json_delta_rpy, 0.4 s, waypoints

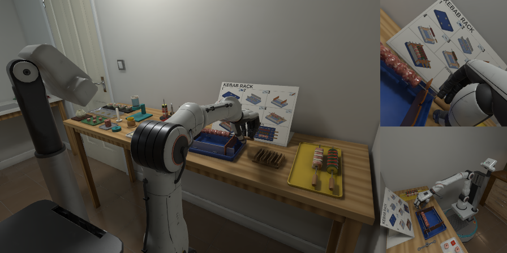R 695 3 66, 31 -13 -94, 95 4 31, 26, tips 22 45 176, 30 92 179, 6 93 178, -15 62 160, -29 59 138. Base. Camera -237 -270 529, 79 49 -38, 50 -86 -7

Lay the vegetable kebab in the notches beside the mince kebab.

{"arm": {"position": {"x": -1.7, "y": -5.7, "z": 21.0}, "grip": 0.21, "thumb": {"thumb_x": 0.0, "thumb_y": -1.2, "thumb_z": 0.4}, "index": {"index_x": 0.0, "index_y": 0.6, "index_z": -0.5}, "middle": {"middle_x": 0.0, "middle_y": 0.6, "middle_z": 0.0}, "ring": {"ring_x": 0.1, "ring_y": -0.7, "ring_z": 0.1}, "little": {"little_x": -0.6, "little_y": -0.4, "little_z": -0.3}}, "base": {"forward": -0.1, "left": 0.2, "turn_left": 0.0}}
